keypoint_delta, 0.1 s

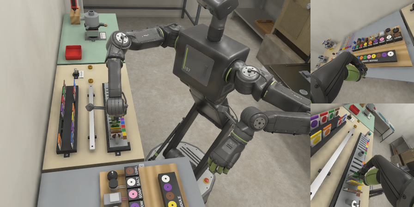R -107 860 803, 1 100 1, -5 -1 100, 0, tips 15 37 125, 24 51 126, 6 55 125, -10 41 60, -22 40 54. L 274 741 502, -1 100 0, 75 1 66, 0, tips 15 -42 124, 24 -50 125, 6 -50 125, -10 -42 60, -22 -40 55. Base. Camera 947, 6 67 74, 100 -9 0

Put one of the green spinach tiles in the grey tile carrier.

R500511502499499500499499491t502507498i500500499m500498500r500499502l501500502 L500500500t500498499i499501500m500501499r500500500l500500500 B500500500
